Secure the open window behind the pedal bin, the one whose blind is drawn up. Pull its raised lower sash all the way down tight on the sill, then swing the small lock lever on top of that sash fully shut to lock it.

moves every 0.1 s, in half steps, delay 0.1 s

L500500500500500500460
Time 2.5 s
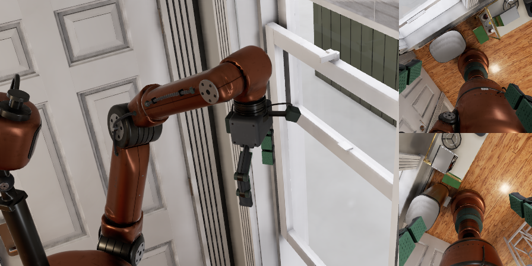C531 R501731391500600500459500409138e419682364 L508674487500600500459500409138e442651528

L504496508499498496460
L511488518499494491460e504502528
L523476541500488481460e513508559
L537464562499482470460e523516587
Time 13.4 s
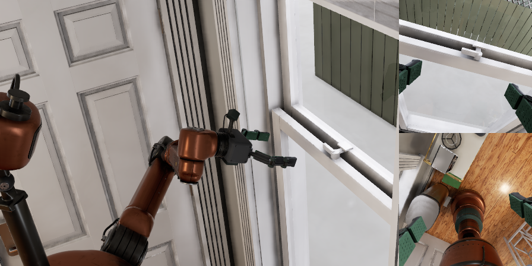C531 R501731391500600500459500409138e419682364 L530707567585541533536500407138e446732613

done
